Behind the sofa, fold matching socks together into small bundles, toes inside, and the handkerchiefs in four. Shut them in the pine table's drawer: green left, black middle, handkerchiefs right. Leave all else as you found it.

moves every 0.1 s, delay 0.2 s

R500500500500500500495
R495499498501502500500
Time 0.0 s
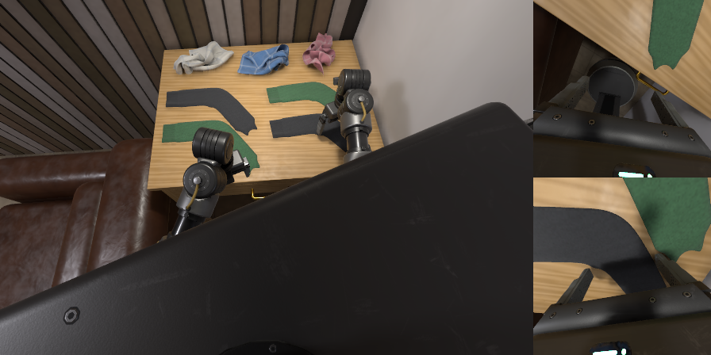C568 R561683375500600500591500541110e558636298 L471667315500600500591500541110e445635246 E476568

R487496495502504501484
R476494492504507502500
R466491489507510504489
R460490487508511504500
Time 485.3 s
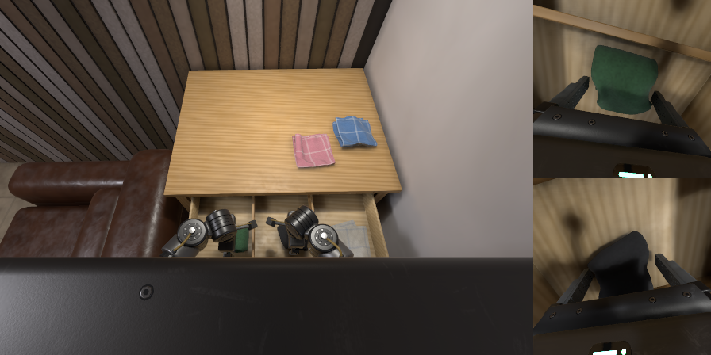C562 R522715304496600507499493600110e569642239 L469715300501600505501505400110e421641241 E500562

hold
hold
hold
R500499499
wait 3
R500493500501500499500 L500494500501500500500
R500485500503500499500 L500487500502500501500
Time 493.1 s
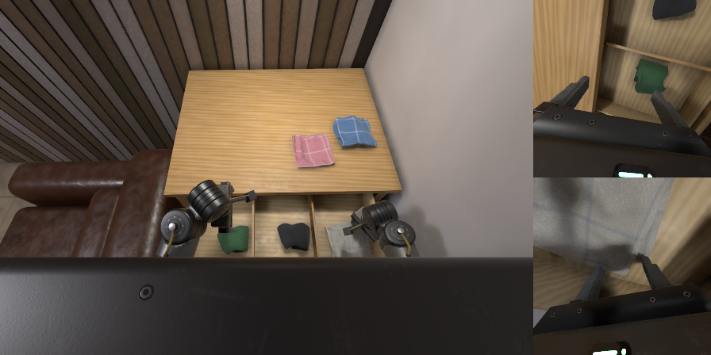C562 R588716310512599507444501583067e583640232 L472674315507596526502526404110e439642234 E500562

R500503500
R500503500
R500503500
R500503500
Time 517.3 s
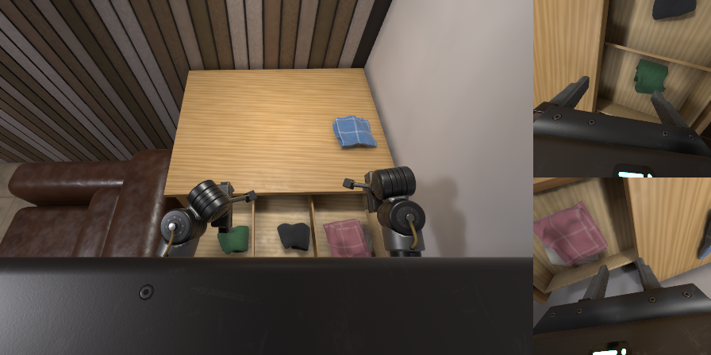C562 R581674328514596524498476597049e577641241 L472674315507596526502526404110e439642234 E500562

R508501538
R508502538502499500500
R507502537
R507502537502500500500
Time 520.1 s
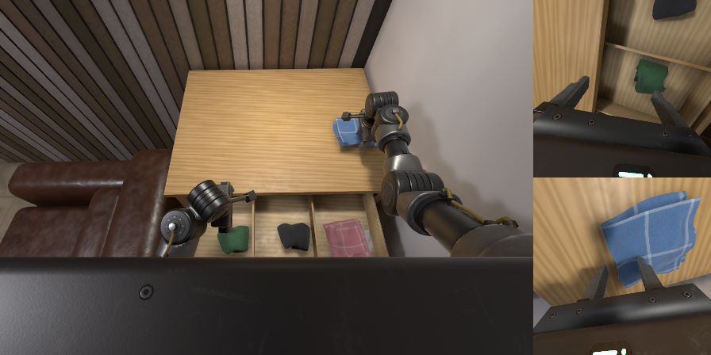C562 R590682387508599511498489599052e578614305 L472674315507596526502526404110e439642234 E500562

R500509500497500501500
R500505500
hold
hold
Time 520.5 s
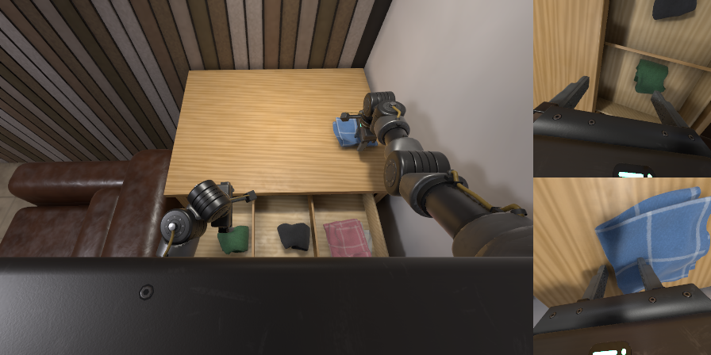C562 R590686388507600505499495600052e578608311 L472674315507596526502526404110e439642234 E500562

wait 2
R500501500
R500502500
R500503500
R500504499
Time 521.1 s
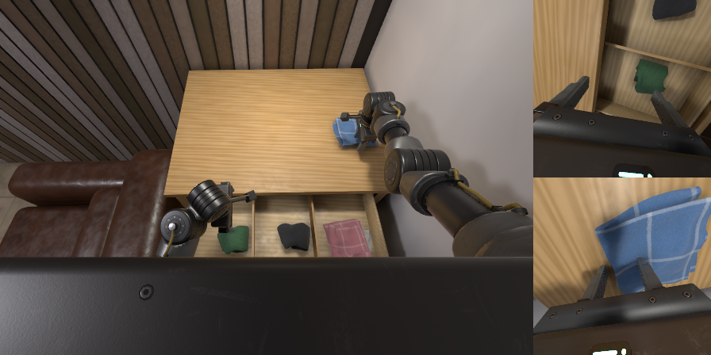C562 R590687388507600506499495600052e578607311 L472674315507596526502526404110e439642234 E500562

R500504500
R500504500
R500504500
hold
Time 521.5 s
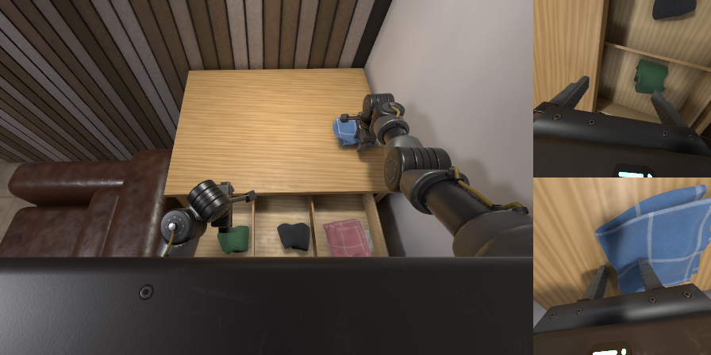C562 R590688388507600505499495600052e578606313 L472674315507596526502526404110e439642234 E500562

hold
hold
hold
R500504500501500500495
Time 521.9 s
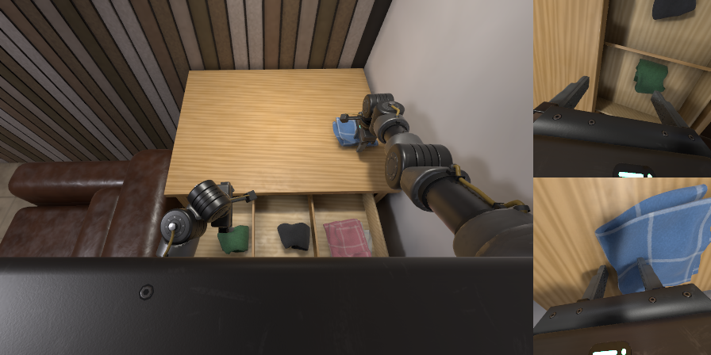C562 R590688388507600505499495600052e578606313 L472674315507596526502526404110e440642234 E500562

R500503502
R500503503501500500488
R500503507
R500503506502500500492
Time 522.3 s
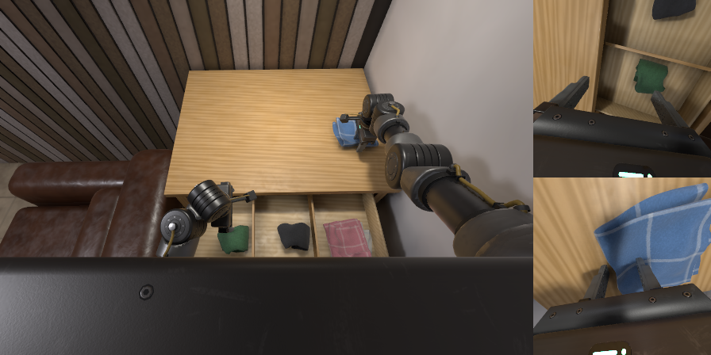C562 R590688388507600505499495600041e578605314 L472674315507596527502527404110e440642234 E500562

R500503507
R500502505502500500490
R500502507503500500490
R500502506502500500493
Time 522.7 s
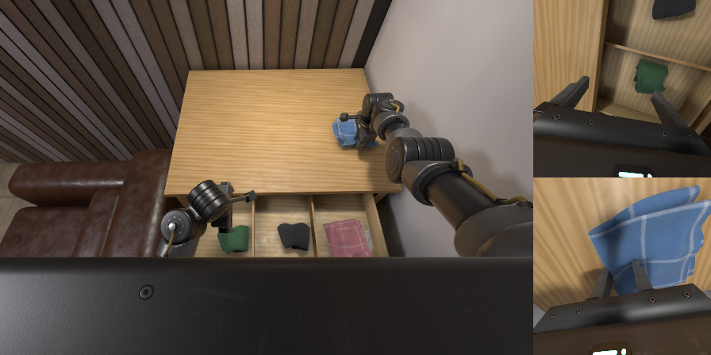C562 R590688390506600507499493600024e578602316 L472674315507596527502526404110e440642234 E500562

R500502506503500499500
R500502507503500499490
R500502505503500500500
R500502505502500500494
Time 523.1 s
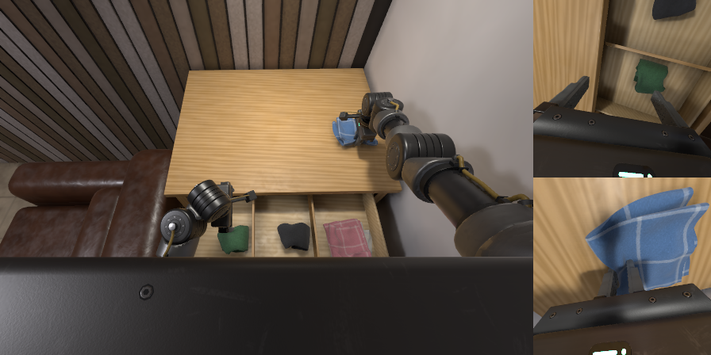C562 R590688392507599509498491600013e578602316 L472674315507596526502526404110e440642234 E500562

R501502504502500500500
R500503504
R500503504501500500500
R499502503501499500500
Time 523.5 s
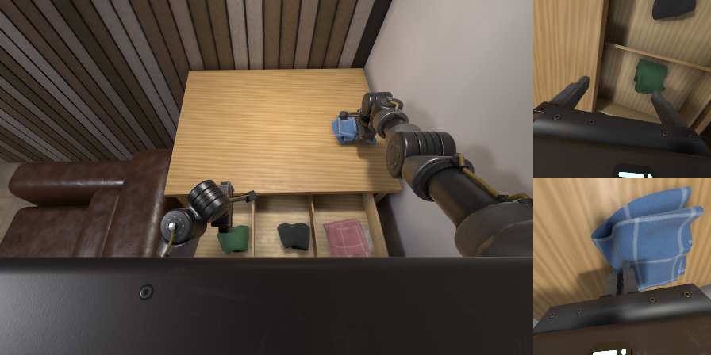C562 R590688394507599512498488599006e578599318 L472674315507596527502526404110e440642234 E500562

R499502501
hold
hold
hold
